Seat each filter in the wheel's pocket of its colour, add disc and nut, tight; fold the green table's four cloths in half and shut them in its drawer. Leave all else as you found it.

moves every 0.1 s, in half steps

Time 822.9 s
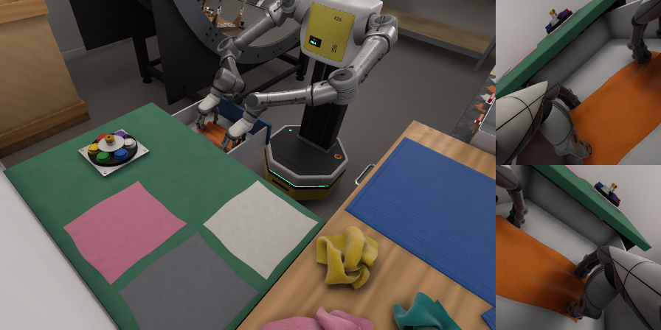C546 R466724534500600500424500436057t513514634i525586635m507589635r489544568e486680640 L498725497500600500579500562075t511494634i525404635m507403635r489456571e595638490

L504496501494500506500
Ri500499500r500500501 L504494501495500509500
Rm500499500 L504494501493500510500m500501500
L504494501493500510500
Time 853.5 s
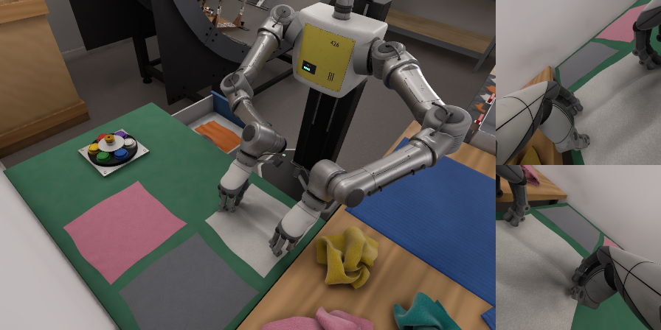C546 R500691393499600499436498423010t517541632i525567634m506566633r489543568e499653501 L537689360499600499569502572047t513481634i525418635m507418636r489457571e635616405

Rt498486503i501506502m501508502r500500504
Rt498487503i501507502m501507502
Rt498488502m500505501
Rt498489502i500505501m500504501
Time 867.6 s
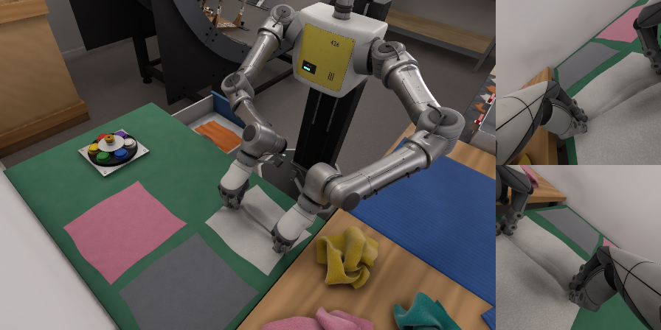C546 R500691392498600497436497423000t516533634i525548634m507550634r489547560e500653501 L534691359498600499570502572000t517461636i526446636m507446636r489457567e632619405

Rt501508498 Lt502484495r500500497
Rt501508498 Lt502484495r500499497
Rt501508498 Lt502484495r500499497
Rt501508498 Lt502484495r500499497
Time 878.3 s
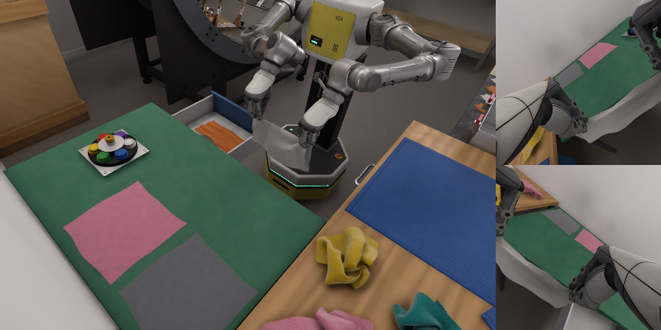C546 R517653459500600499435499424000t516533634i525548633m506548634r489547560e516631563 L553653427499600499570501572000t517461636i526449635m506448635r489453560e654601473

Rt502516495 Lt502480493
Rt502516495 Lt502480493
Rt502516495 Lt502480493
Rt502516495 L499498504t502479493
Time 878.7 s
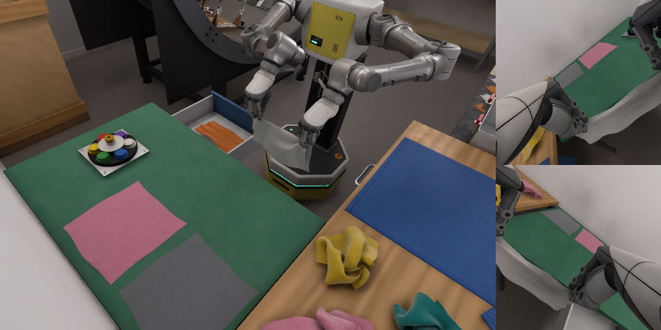C546 R517653459500600499435499424000t516533634i525548633m506548634r489547560e516631563 L553653427499600499570501572000t517461636i526449635m506448635r489453560e654601473

R497498509t502516495 L499498507t502479493
R493498513t502516495 L495498511t502480493
R489498520t502516495 L491496519t502480493
R487498526t502516495 L488496524t502480493
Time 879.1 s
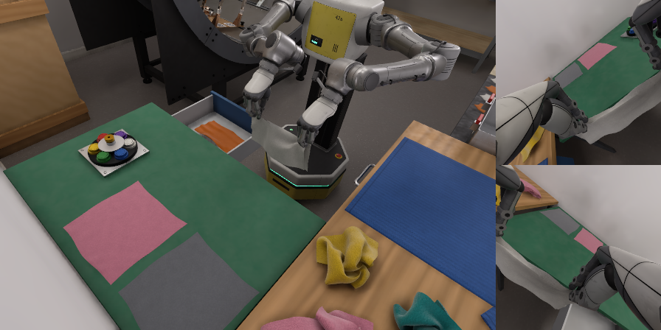C546 R516653460499600499435499424000t516533634i525548633m506548634r489547560e514632564 L552653428499600499570501572000t517461636i526449635m506448635r489453560e654601473

R482500533t502516495 L484498532t502479493
R480498539t502516495 L480498539t502479493
R476500546t502516495 L476498546t502480493
R470498552t502516495 L473498552t502480493
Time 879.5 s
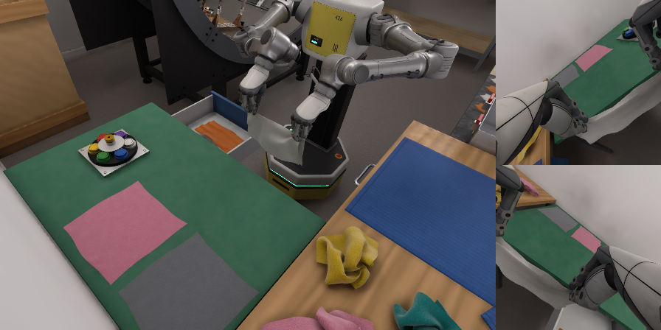C546 R511654468499600499435498424000t516533634i525547633m506548634r489547560e508636569 L548654436499600499570502572000t517461636i526449635m506448635r489453560e652600473

R466500559t502516495 L468500557t502480493
R464500565t502516495 L464500565t502479493
R461500568t502516495e455520548 L461498568t502479493
R459500569t502516495e455516551 L461498568t502480493
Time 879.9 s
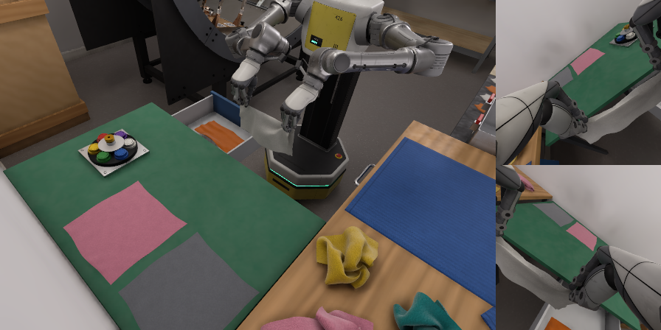C546 R504654480499600498435498424000t516533634i525547633m506548634r489547560e498642578 L541654448499600499570502572000t517461636i526449635m506448635r489453560e646599474

R459500569t502516495 L462500569t502480493
R461500568t502516495 L462500569t502480493
R461500568t502516495 L462500569t502479493
R461500568t502516495 L461498568t502479493
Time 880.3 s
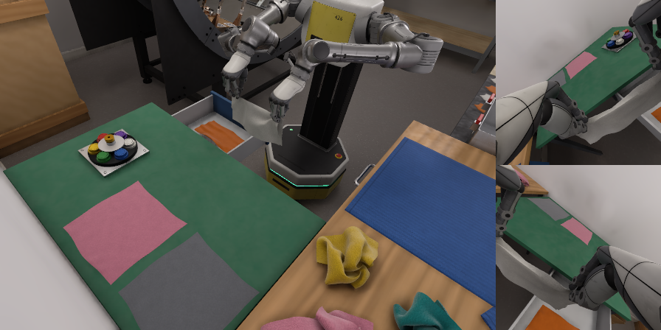C546 R496654493499600498435498424000t516533634i525547633m506548634r489547560e490646589 L533654461499600499570502572000t517461636i526449635m506448635r489453560e638597475

R459500569t502516495 L462498569t502479493
R462500569t502516495 L462498566t502480493
R462500569t502516495 L462500569t502480493
R461500568t502516495 L462500569t502479493
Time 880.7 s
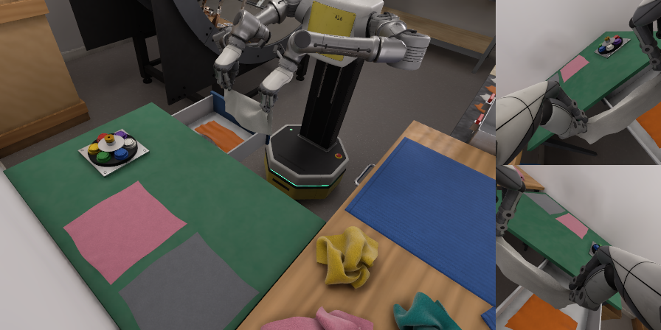C546 R489655505499600498435498424000t516533634i525547633m506548634r489547560e484650601 L525654473499600499570501572000t517461636i526449635m506448635r489453560e628596477

R461500568t502516495e470506560 L464500567t502479493
R462500566t502516495 L462500566t502479493
R462500566t502516495 L462500566t502480493
R462500566t502516495 L464500567t502480493
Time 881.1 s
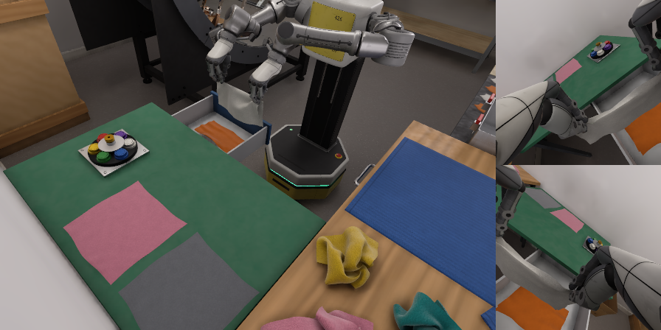C546 R480655521499600499435498424000t516533634i525547633m506548634r489547560e478651614 L516655489499600499570501572000t517461636i526449635m506448635r489453560e617595480

R462502566t502516495 L465502566t502479493
R465504566t502516495 L465506566t502479493
R466514565t502516495 L468516563t502479493
R472528559t502516495 L473528557t502480493
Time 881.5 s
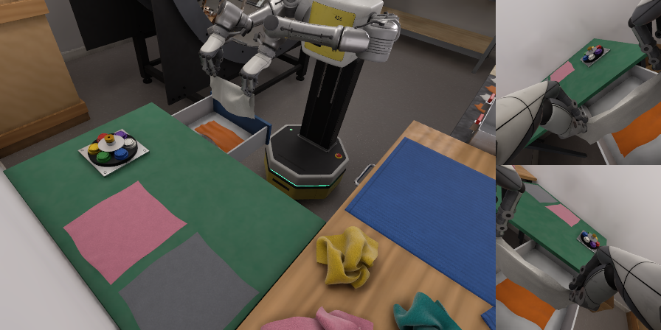C546 R472657534499600499435499424000t516533634i525548633m506548634r489547560e475654628 L508657502499600499570501572000t517461636i526449635m506448635r489453560e606595485

R481546549t502516495 L483544547t502480493
R492556534t502516495 L494556536t502479493
R501558520t502516495 L502558521t502479493
R507554510t502516495 L507556510t502479493
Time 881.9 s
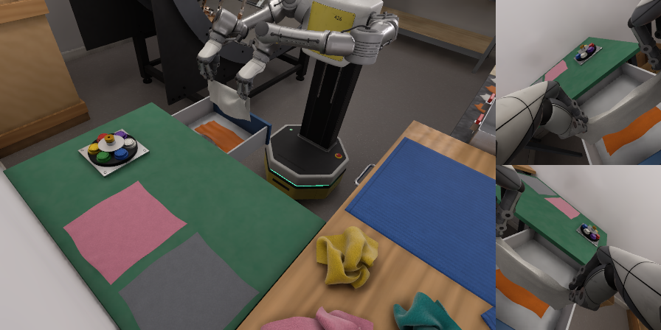C546 R469668542500600499435499424000t516533634i525548633m506548634r489547560e476660639 L505667510499600499570501572000t517461636i526449635m506448635r489453560e600601488

R509548505t502516495 L510548504t502480493
R509540505t502516495 L509540505t502480493
R506530506t502516495 L507530504t502479493
R504524504t502516495 L506524503t502479493
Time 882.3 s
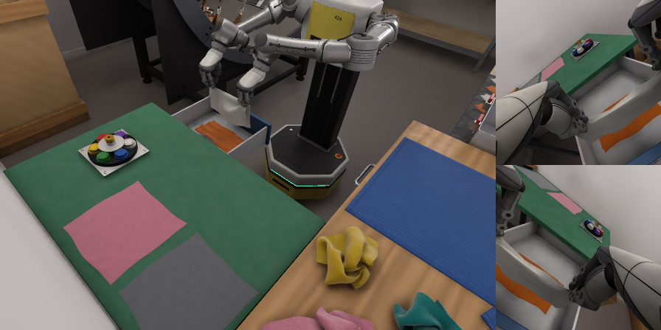C546 R470677543500600499435499424000t516533634i525548633m506548634r489547560e478665642 L506676511499600499570501572000t517461636i526449635m506448635r489453560e599605487

R504516501t502516495 L504516501t502479493
R504510501t502516495 L504510501t502480493
Rt502516495 Lt502480493
Rt502516495 Lt502479493
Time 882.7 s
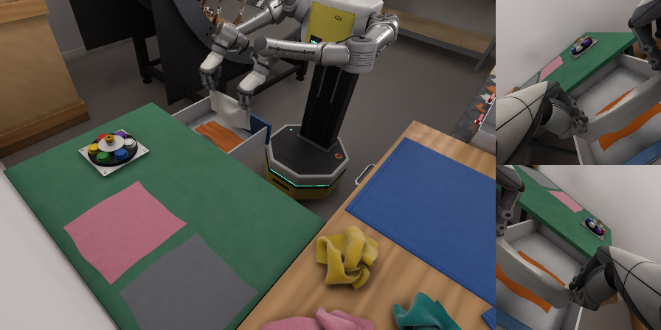C546 R470680543500600499435499424000t516533634i525548633m506548634r489547560e479667643 L507679511499600499570501572000t517461636i526449635m506448635r489453560e599607487

Rt502516495 Lt502479493
Rt502516495 Lt502479493
Rt502516495 Lt502480493
Rt502516495 Lt502480493
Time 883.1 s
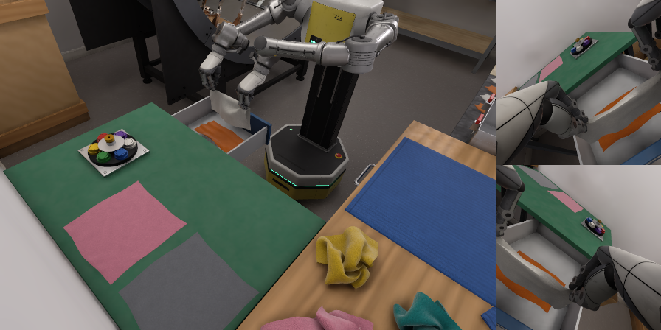C546 R470679543500600499435499424000t516533634i525548633m506548634r489547560e479667643 L507679511499600499570501572000t517461636i526449635m506448635r489453560e599607487

Rt502516495 Lt502479493
Rt502516495 Lt502479493
Rt502516495 Lt502479493
Rt502516495 Lt502480493
R501500499t502516495 L503502497t502480493
R501512493t502516495 L503512491t502479493
R500524489t502516495 L500524489t502479493
R500534492t502516495 L500534492t502479493
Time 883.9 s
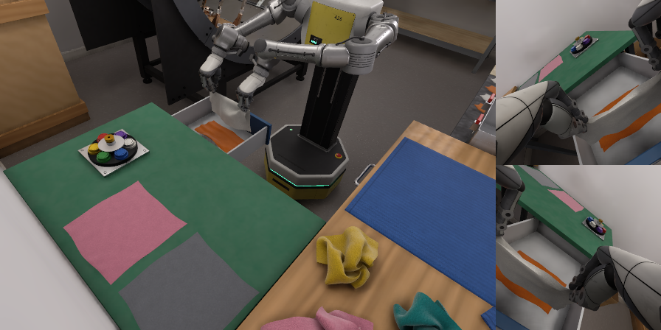C546 R470681542500600499435499424000t516533634i525548633m506548633r489547560e480668643 L507681510499600499570501572000t517461636i526449635m506448635r489453560e599608487

R498538496t502516495 L501538496t502480493
R499536499t502516495 L501538496t502480493
R496534493t502516495 L497534492t502479493
R482534478t502516495e505504489 L482534478t502479493
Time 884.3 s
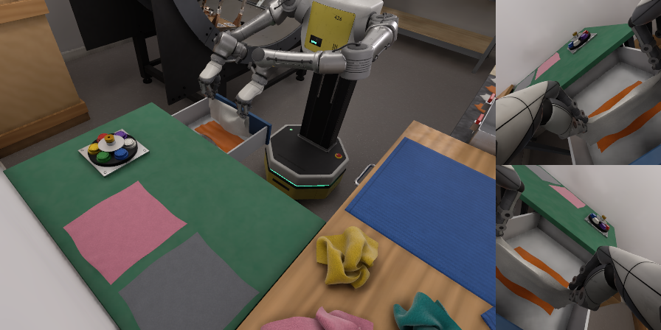C546 R469689541500600499435499424000t516533634i525548633m506548633r489547560e482671643 L506689509499600499570501572000t517461636i526449635m506448635r489453560e598613487

R469536463t502516495 L469538463t502479493
R458540452t502516495 L458540449t502480493
R453542447t502516495 L455544446t502480493
R458544452t502516495 L459544453t502479493
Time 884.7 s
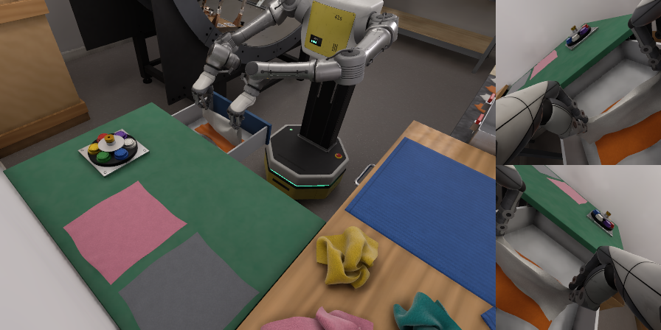C546 R462698533500600500435500424000t516533634i525548633m506548633r489547560e483672637 L499697501500600499570501572000t517461636i526449635m506448635r489453560e594620490

R466540463t502516495 L469542463t502479493
R480530478t502516495 L481530474t502479493
R490516488t502516495 L491518486t502480493
Rt502516495 L498506493t502480493
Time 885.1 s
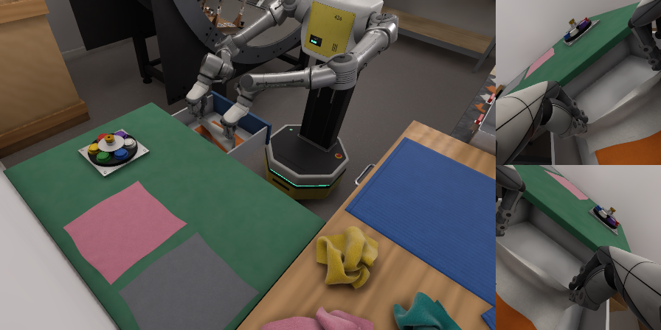C546 R456706526500600500435500424000t516533634i525548633m506548633r489547560e484673632 L492705494500600499570501572000t517461636i526449635m506448635r489453560e591625493

Rt502516495 Lt502480493
Rt502516495 Lt502479493
Rt502516495 Lt502480493
Rt502516495 Lt502480493
Rt502516495 Lt502480493
Rt502516495 Lt502480493
Rt502516495 Lt502480493
R501498499t502516495 L503498500t502480493
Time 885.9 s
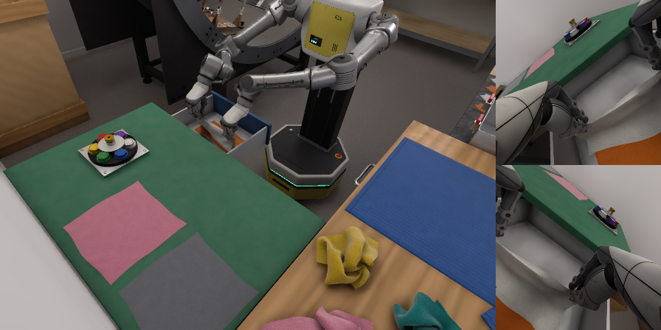C546 R455706526500600499435499424000t516533634i525548634m506548633r489547560e485673632 L492706493499600499570501572000t517461636i526449635m506448635r489453560e591625493

R500502497t502516495 L500500497t502480493
R498504496t502516495 L497504494t502480493
R494510492t502516495 L494510492500502500500t502480493
R491514489t502516495 L491516489t502480493
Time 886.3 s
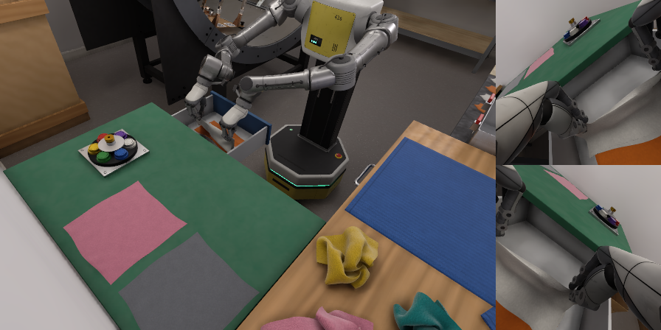C546 R454707524500600499435499424000t516533634i525548633m506548633r489547560e485673631 L491707493499600499570501571000t517461636i526449635m506448635r489453560e590626493

R490518488499502501500t502516495 L488520483500502500500t502480493
R488520486499504501500t502516495 L487520482t502480493
R488522486t502516495 L487522482499502501500t502480493
R488520486501502501500t502516495 L487522482499504501500t502480493
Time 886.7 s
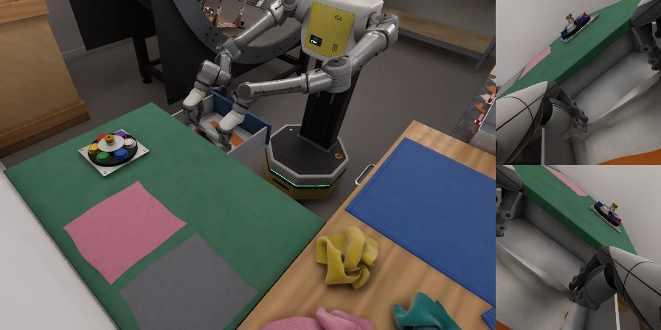C546 R452712521500600499434499425000t516533634i525548634m506548633r489547560e486674628 L488712489500600499571501570000t517461636i526449635m506448635r489453560e588630496

R490522488t502516495 L488524483t502480493
R490522488500502500500t502516495 L488522483t502480493
R491524489499502501500t502516495 L488522483500502503500t502480493
R493522490499502501500t502516495 L490522485t502480493
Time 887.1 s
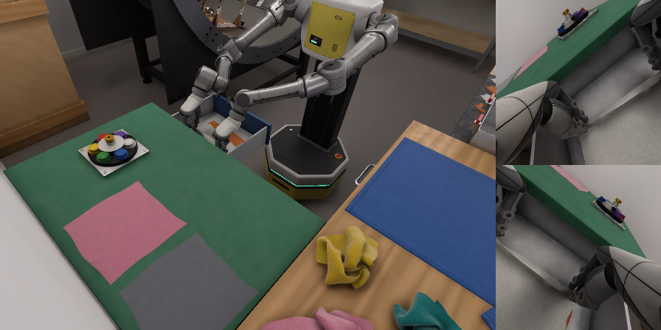C546 R449717519500600499433499426000t516533634i525548634m506548633r489547560e488675624 L484717485500600499572501569000t517461636i526449635m506448635r489453560e585635499

R494522492499502501500t502516495 L491522486500502500500t502480493
R496518493t502516495 L491518489500502500500t502480493
R497514494500502500500t502516495 L494514492499502501500t502480493
R500508497t502516495 L500508494t502480493
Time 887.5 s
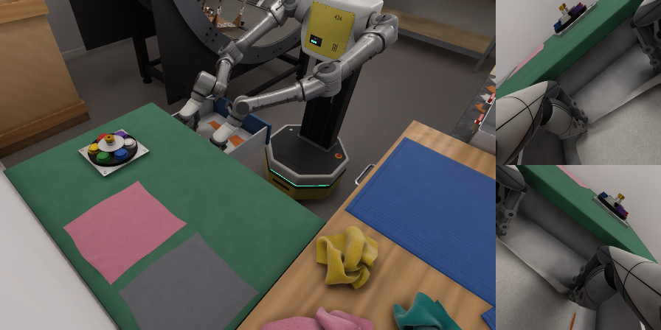C546 R448722517500600499432499427000t516533634i525548633m506548633r489547560e489676622 L482721483500600500573501568000t517461636i526449635m506448635r489453560e583639503

Rt502516495 Lt502480493
Rt502516495 L503498500t502480493
Rt502516495 Lt502480493
Rt502516495 Lt502480493
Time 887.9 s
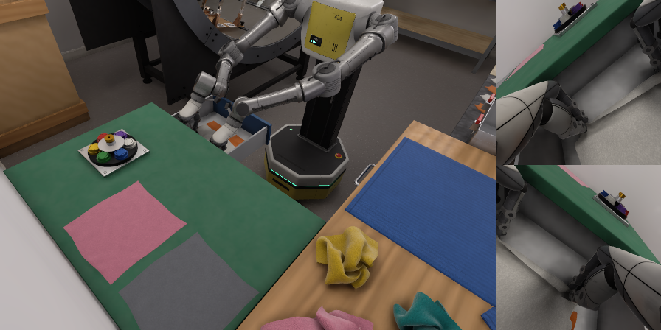C546 R448722517500600499432499427000t516533634i525548633m506548633r489547560e490676622 L482722482499600499573501568000t517461636i526449635m506448635r489453560e583639503

Rt502516495 Lt502480493
Rt502516495 Lt502480493
Rt502516495 Lt502480493
Rt502516495 Lt502480493
Rt502516495 Lt502480493
Rt502516495 Lt502480493
Rt502516495 L507498498t502480493
Rt502516495 Lt502480493
Rt502516495 Lt502480493
Rt502516495 Lt502480493
Rt502516495 Lt502480493
Rt502516495 Lt502480493
Rt501514496i499499499m500499499r500499501 Lt502483494i498504498m500504497r500501501
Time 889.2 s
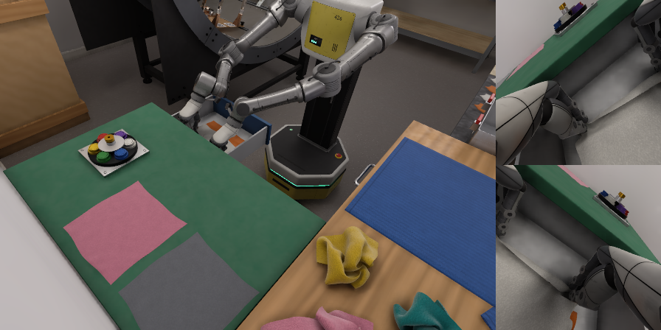C546 R448722517500600499432499427000t516533634i525548634m506548633r489547560e490676622 L482722482499600499573501568000t517461636i526449635m506448635r489453560e583639503

Rt500507498i501509502m501509501r500498505 L506496500t500494497i500492502m500494499r500502505
Rt500499500i501517503m501518502r500498507 Lt499505498i500485501m500484500r500503508
Rt499496500i501520502m500518501r500498509 Lt499509499i500484500m500483501r500500507
Ri500517500m500514501 Lt498511500i500485499m500487501r500501506
